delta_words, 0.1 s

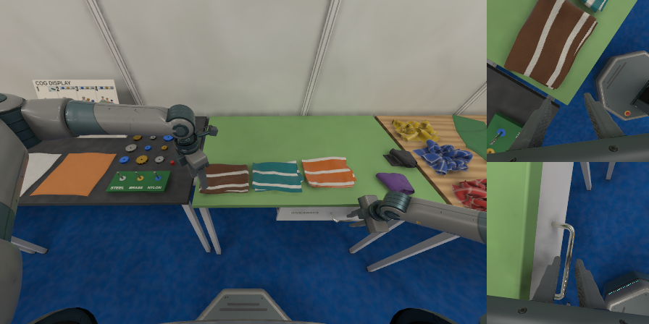R 473 757 333, 0 97 24, 1 24 -97, 27. L -163 540 393, 0 100 0, 65 0 -76, 60. Base. Head 0 48. Camera 1473, 0 75 67, 100 0 0

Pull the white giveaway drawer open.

R down 8 away 3 L right 0 B500500500
